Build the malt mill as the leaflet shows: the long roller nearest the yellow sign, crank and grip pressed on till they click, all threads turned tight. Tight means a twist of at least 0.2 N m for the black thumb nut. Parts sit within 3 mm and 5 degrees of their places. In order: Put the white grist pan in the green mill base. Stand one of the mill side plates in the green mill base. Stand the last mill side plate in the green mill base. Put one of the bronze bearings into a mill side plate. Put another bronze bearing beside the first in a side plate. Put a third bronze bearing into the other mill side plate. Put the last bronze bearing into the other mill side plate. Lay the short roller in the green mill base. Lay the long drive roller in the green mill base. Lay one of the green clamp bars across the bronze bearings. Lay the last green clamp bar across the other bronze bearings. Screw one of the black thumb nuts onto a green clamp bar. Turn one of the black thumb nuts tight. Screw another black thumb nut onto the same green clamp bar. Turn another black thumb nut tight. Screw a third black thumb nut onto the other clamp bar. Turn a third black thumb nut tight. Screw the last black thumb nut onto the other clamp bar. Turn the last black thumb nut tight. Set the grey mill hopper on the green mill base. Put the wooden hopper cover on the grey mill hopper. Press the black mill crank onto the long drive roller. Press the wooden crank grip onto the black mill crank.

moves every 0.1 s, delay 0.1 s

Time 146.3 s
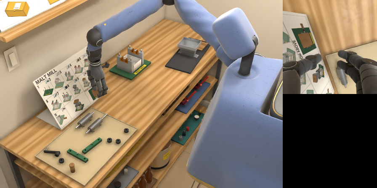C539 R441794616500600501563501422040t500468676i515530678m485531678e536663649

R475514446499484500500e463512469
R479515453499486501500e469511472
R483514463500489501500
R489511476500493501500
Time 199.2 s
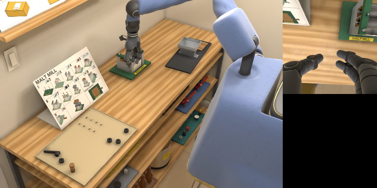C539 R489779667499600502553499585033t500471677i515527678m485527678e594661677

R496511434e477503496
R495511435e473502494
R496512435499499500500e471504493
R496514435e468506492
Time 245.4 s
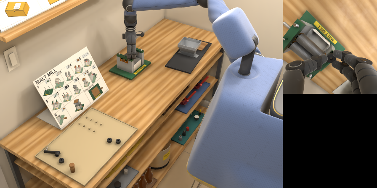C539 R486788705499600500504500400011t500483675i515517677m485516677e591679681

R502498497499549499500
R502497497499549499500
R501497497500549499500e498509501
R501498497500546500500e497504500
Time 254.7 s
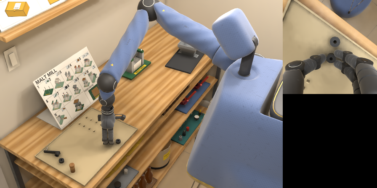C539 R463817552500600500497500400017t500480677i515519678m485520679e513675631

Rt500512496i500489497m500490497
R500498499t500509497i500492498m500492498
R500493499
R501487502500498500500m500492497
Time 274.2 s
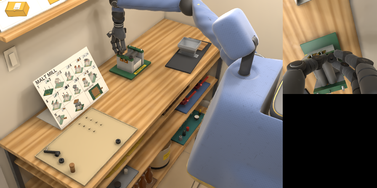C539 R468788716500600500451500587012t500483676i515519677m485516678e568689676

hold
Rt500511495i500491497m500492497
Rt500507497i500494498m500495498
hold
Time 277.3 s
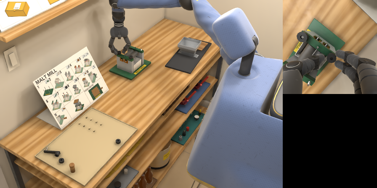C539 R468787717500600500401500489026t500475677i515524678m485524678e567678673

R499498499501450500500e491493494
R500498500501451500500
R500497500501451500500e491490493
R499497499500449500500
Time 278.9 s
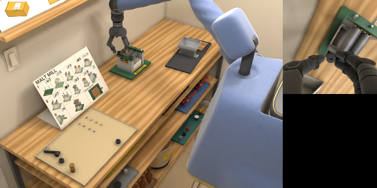C539 R466787717500600500600500497026t500475677i515524678m485524678e560661665

R501498497501453500500e497505500
R502498497500453500500e496505500
R502498497500453500500e496505500
R502498498500454500500e497505500
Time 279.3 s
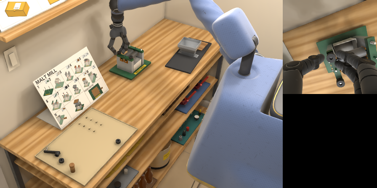C539 R466787716500600500577500564026t500475677i515524678m485524678e561660665

R501498498500471500500
R500498498500489500500
hold
hold
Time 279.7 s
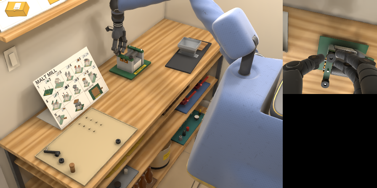C539 R467787716500600499542501591026t500475677i515524678m485524678e561660665

hold
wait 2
R501499499
hold
hold
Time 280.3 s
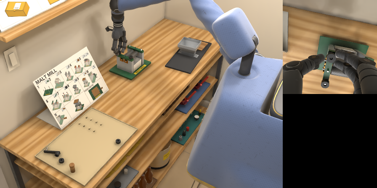C539 R467787716500600499542501591026t500475677i515524678m485524678e561660665

hold
R500498498t500505500i500495500m500495500
Re497512503
Rt500505500i500495500m500495500
Rt500505500i500495500m500495500
R500499498t500502499i500499499m500498499
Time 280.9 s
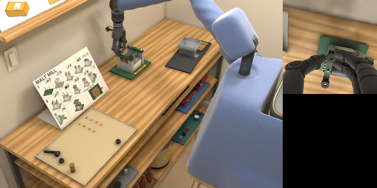C539 R467787716500600499542501591017t500480677i515520678m485519678e561661666

Rt500505497i500496498m500497498
Rt500508496i500494497m500495497
hold
R500498498500509500500i500493498m500495498e499514504
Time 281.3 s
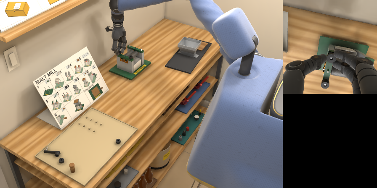C539 R467788716500600499542501591014t500482676i515519677m485518677e561662666

R500498498500528500500m500495499
R500498499500543500500t500508497i500493498m500494498
R500498500500549500500t500509497i500491497m500493498
R500498500500552500500t500511496i500491497m500492497
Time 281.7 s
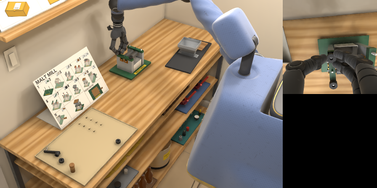C539 R466788716500600500572500569013t500482675i515518677m485517677e563666668

R500498500500552500500
R500498500499551500500i500491497
R501498500499547500500e494513501
R501497500500544500500
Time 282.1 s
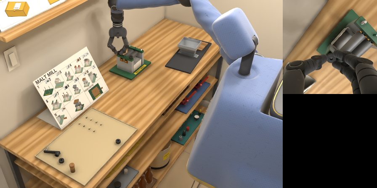C539 R466788717499600500600500499012t500482676i515518677m485517677e564674671

R501497499500545500500
R501498499500547500500
R502498500500549500500e494514501
R502498500500550500500
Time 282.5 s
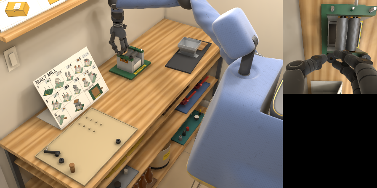C539 R466788717499600500576500435012t500482676i515518677m485516677e565678673

R502497499500550500500
R503498499499550500500
R503498498499549500500
R503497498500549500500
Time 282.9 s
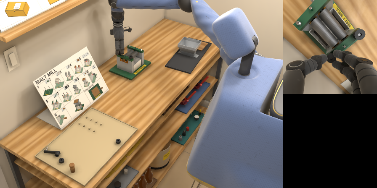C539 R467788718499600500510500401012t500482676i515518677m485517677e567683674

R503497498500549500500e494510500
R503497497499549500500
R502497497499548500500
R502497497500547500500e493508499
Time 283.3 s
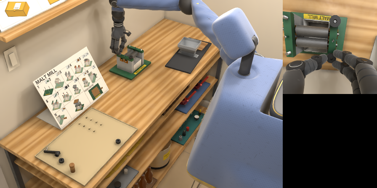C539 R467788717499600500440500420012t500482676i515518677m485517677e568687675

R502497497500547500500e494505499
R502497496500548500500e494504499
R501498496499548500500e494503498
R501497496499548500500e495503498
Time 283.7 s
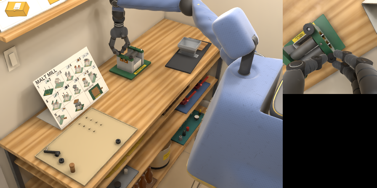C539 R468788717500600500402500479012t500483676i515518677m485517677e569688676

R501497496500547500500e494502498
R500497497500547500500e494503498
R500497497500548500500e494504498
R500497497500548500500e494504498
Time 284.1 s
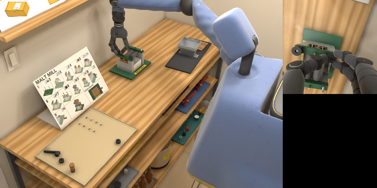C539 R468788716500600500412500548012t500483676i515518677m485517677e569688676

R499497497500547500500e493502497
R499497497500543500500
R500497498500526500500e494504498
hold
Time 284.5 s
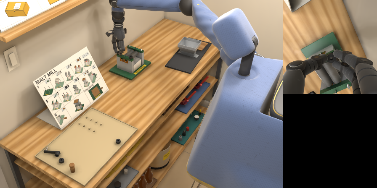C539 R467788716500600500464500593012t500483676i515518677m485517677e568689676

R501497498500501500500
Rt500509497m500494499
Rt500504498i500495498m500497499
Rt500501500i500498500m500499500
R501497498t500499500i500501500m500501500e494497497
Rt500498500i500502500m500502500
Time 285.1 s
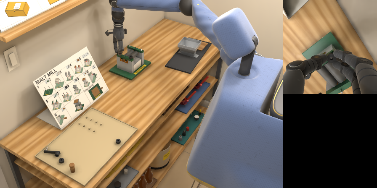C539 R467788716500600500471500596014t500482676i515519678m485518678e568688676

Rt500497499i500503499m500503499
Rt500497499i500503499m500503499
hold
Rt500499500i500502500m500501500
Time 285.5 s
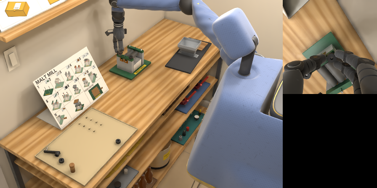C539 R467787716500600500471500596020t500479675i515522677m485521677e568687675

R500498499500495500500t500498501i500501501m500501501
R501498499500477500500t500497501m500502501
R501498499500459500500
R501497499501451501500e494492497
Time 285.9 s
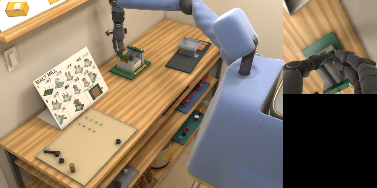C539 R468787716500600499457501590024t500477676i515524678m485523678e568686675

R502498500501450500500
R502498500500450500500
R501498500500451500500e493494496
R501498500501451500500m500501500
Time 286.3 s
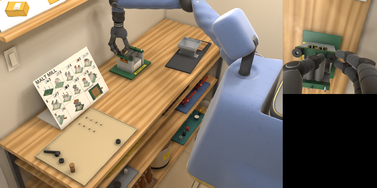C539 R468787716500600499407500537026t500475676i515524678m485523678e568682674

R500497500501450500500
R500498500500450500500e489491493
R500498499500450500500
R499497499501450500500
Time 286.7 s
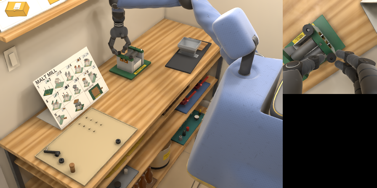C539 R468787717500600499407500464026t500475676i515524678m485524678e566677673

R500498500501450500500
R499498500500450500500e489491492
R498498499500449500500
R498498498501448500500
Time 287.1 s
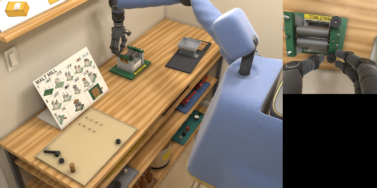C539 R467787718500600499458499409026t500475676i515524678m485524678e564671670

R499498498501448501500e491488492
R500498498500449501500
R500497498501451500500
R499498497501452500500
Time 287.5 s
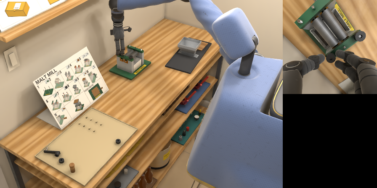C539 R467787717500600499534500406026t500475676i515524678m485524678e561664667

R499498497501452500500e492500496
R500498497500453500500e496506500
R500498497500453500500e497506500
R501498497500453500500e496506500
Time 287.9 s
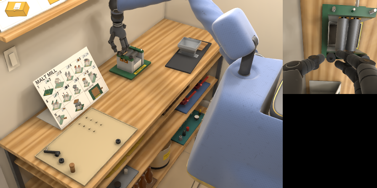C539 R466787717500600500588500453026t500475676i515524678m485524678e560661665

R501498497500453500500e497506500
R501498497501453500500e497505500
R501498497501452500500e497505500
R501498497500452500500e496505500
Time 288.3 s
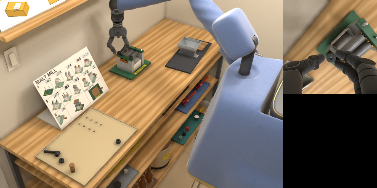C539 R466787716500600500597500522026t500475676i515524678m485524678e560661665

R501498498500453500500e496505500
R502499498500453500500e497505500
R502498498500460500500e497505500
R501498498500478500500
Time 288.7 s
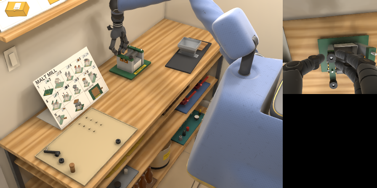C539 R467787716500600500558500581026t500475676i515524678m485524678e561660665

hold
R500498498
hold
Rt500504500i500495500m500496500
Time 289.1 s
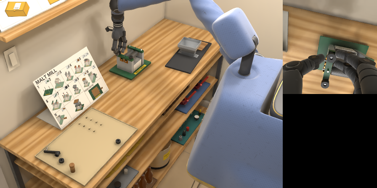C539 R467787716500600500542500591026t500475676i515524678m485524678e561660665

Re497510502
Rt500504500i500495500m500496500
Rt500504500i500499500m500496500
Rt500504501m500496501
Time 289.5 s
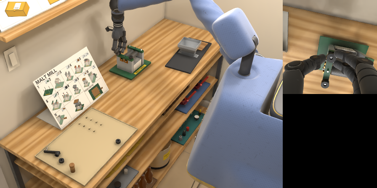C539 R467787716500600500542501591018t500479676i515520678m485520678e561661665

Rt500501500i500498499m500499500
Rt500503498i500494498m500498498
Rt500506496i500491497m500495497
R500499498500507500500t500507497m500494498e498514504
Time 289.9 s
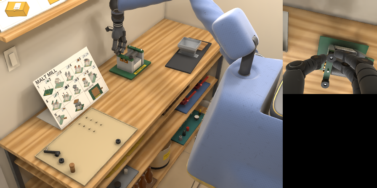C539 R467787716500600500542500591015t500481676i515519678m485518677e561661665

R500498498500526500500t500507498
R500498499500542500500t500508497i500491497m500494498
R500498500500550500500t500509497i500490497m500493498
R500498500500552500500t500511495i500489496m500492497
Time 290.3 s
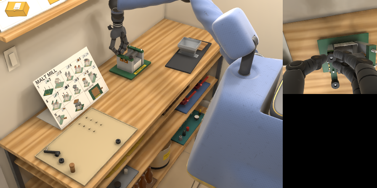C539 R466787716500600500577500564013t500482676i515518678m485517677e563666668

R500498500500552500500t500511496i500490497
R500498500500552500500i500489497
R500498500500548500500e496516502
R501498500500544500500e494511500
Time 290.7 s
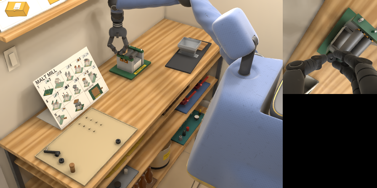C539 R466787717500600500600500491012t500482676i515517678m485516677e564673671

R501498499499544500500
R501498500499547500500
R502498500500549500500
R502498499500550500500
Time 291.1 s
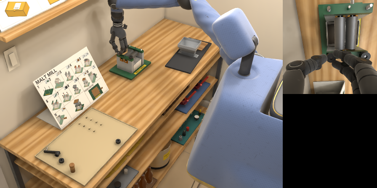C539 R466787717500600500571500430012t500482676i515517678m485516677e565678672

R502498499500550500500e495514501
R502498499500550500500
R503498499499550500500
R503498498499550500500
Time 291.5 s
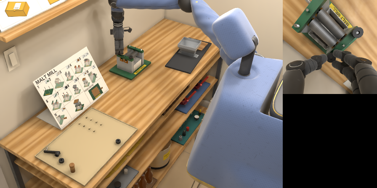C539 R467787718500600500504500400012t500482676i515517678m485516677e566682674

R503498498500550500500e495513501
R503498498500549500500
R503498497500548500500
R502498497499548500500e495508499
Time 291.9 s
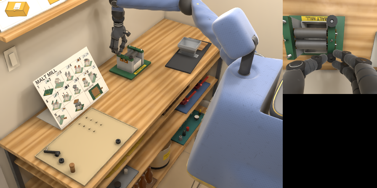C539 R467787717500600500435500424012t500482676i515517678m485516677e568687675

R502498497499548500500e494502498
R502498496500547500500e493501498
R502498496500547500500e495504499
R501498496500548500500e495506499
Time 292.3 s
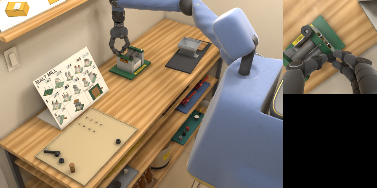C539 R468788717500600500401500486012t500482676i515517678m485517677e568688676

R501498496500548500500e494505499
R501498496499547500500e494503498
R500498497499547500500e494501497
R500498497500548500500
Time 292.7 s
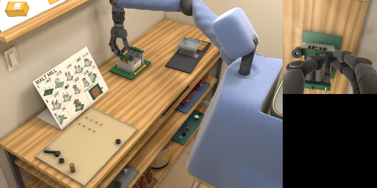C539 R468788716500600499417500555012t500483676i515518678m485517677e569688676

R500498497500548500500e493503498
R500498497500544500500
R500497497500527500500
R500498498500510500500
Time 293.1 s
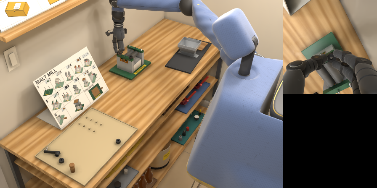C539 R467788716500600500469500595012t500483676i515518678m485517677e568689676

hold
hold
R501498498t500508497i500491497m500495499e493496497
R501499498500496500500t500503499i500497499m500498500e494495497
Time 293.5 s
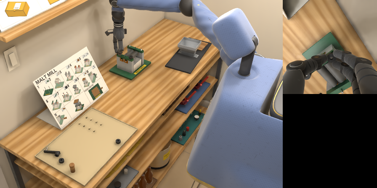C539 R467788716499600500472500596012t500483676i515518678m485517677e568689676

R502499498500479500500t500499500i500501500m500501500e494495497
R502499499500460500500t500498500i500502500m500502500
R502499499501451500500t500496500i500502500m500503500
R501499499501449500500t500496500i500503500m500504500
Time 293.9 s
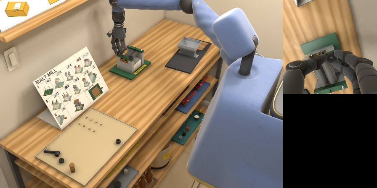C539 R468788716500600499437500577016t500481676i515521679m485518677e568685675

R501498500500450500500t500495500i500504499m500506500e492492495
R500497500500450500500m500507500
R500497500501450500500i500501499
R501498500501450500500m500501501e491492495
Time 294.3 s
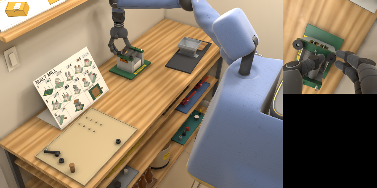C539 R468788716500600499401500512027t500475676i515525678m485525677e567681674

R500498500500450500500m500499500
R500498499500450500500m500498500
R499498500501450500500e490491493
R500498500501451500500
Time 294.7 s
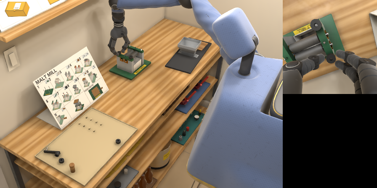C539 R468788717500600499420500440027t500475676i515524678m485525678e566676672

R499497499500450500500
R499497499500448500500e488489491
R499498499501448501500
R499498498501448501500
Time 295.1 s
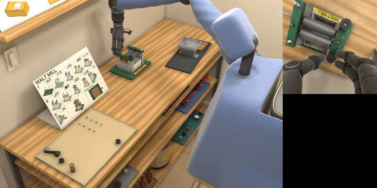C539 R467788718500600499484500401026t500475676i515524678m485524678e563670669

R499499497501449500500
R499497498501450500500e487489490
R499498498500452500500
R499497497500452500500e492499495
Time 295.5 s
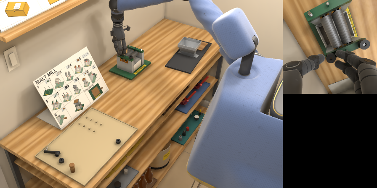C539 R466788717500600500557500418026t500475676i515524678m485524678e560663666

R500498497501453500500e498507501
R501499497501452501500e497507502
R501499497500453500500e496506500
R501498497500453500500e495506500
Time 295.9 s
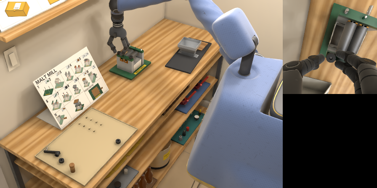C539 R466788717500600500597500476026t500475676i515524678m485524678e560661665

R500498497500452500500e497506500
R501498497501452500500e496505500
R502498497501453500500e497504500
R502498498500453500500e497505500
